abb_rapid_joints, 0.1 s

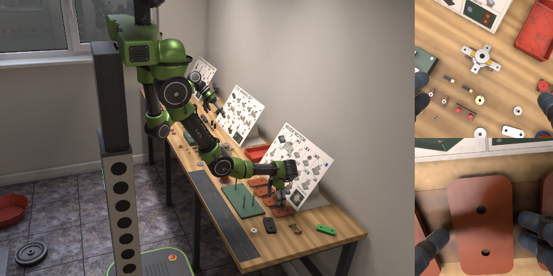R joints 2 24 57 42 -85 82, 599 -154 21, 0 2 -100, 1 -100 -2, 68, tips 0 -43 145, 12 42 147, -12 42 147. L joints 31 0 131 47 -105 98, 477 366 281, 41 13 -90, 41 -91 6, 108, tips 0 63 145, 12 -62 147, -12 -62 147. Torso joints 696. Base. Camera -198 -1322 1074, 31 83 -47, 94 -34 3
T_ROB_R: MoveAbsJ [2.3,23.9,57.1,41.9,-85.2,81.6], vmax, fine, tool0;
T_ROB_R: g_MoveTo 68.1;
T_ROB_R: Set_thumb [0.0,-43.3,145.3];
T_ROB_R: Set_index [11.5,41.9,146.7];
T_ROB_R: Set_middle [-11.5,41.9,146.7];
T_ROB_L: MoveAbsJ [31.3,0.4,131.3,47.4,-104.9,98.1], vmax, fine, tool0;
T_ROB_L: g_MoveTo 107.7;
T_ROB_L: Set_thumb [0.0,63.2,145.2];
T_ROB_L: Set_index [11.5,-61.6,146.8];
T_ROB_L: Set_middle [-11.5,-61.6,146.8];
Set_torso [696.0];
Set_base [0.0,0.0,0.0];

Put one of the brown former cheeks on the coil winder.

T_ROB_R: MoveAbsJ [2.3,24.1,55.9,42.2,-84.3,80.7], vmax, fine, tool0;
T_ROB_R: g_MoveTo 68.4;
T_ROB_R: Set_thumb [0.0,-43.6,145.3];
T_ROB_R: Set_index [11.5,42.5,146.7];
T_ROB_R: Set_middle [-11.5,42.5,146.7];
T_ROB_L: MoveAbsJ [31.3,0.4,131.2,47.4,-104.8,98.1], vmax, fine, tool0;
T_ROB_L: Set_thumb [0.0,63.6,145.6];
T_ROB_L: Set_index [11.5,-61.9,146.7];
T_ROB_L: Set_middle [-11.5,-61.9,146.7];
